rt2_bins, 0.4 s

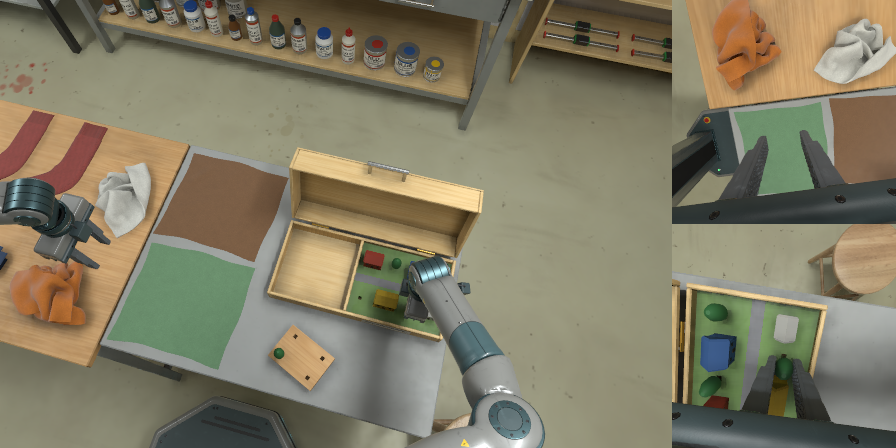R 598 -453 79, 0 0 -100, -100 0 0, 25. L 494 274 255, 0 0 -100, 100 1 0, 49. Base. Camera 268 -339 1265, 39 10 -92, 25 -97 0

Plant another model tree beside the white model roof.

0 128 129 122 128 128 128 212 128 128 128 128 128 128 158 128 128 128
